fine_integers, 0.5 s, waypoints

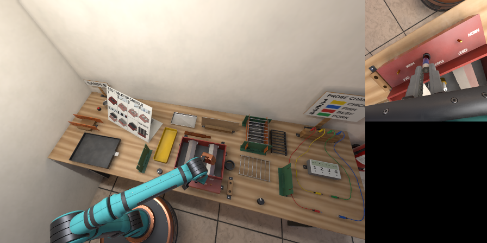R 429 -359 988, 1 0 -100, 16 99 0, 13. Base. Camera 240 -417 1957, 46 24 -86, 35 -94 -7
42944,-35881,98837,2470,31255,-6,1286,0,0,0

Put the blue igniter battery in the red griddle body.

42916,-35713,97328,2314,31301,-5,0,0,-1,1
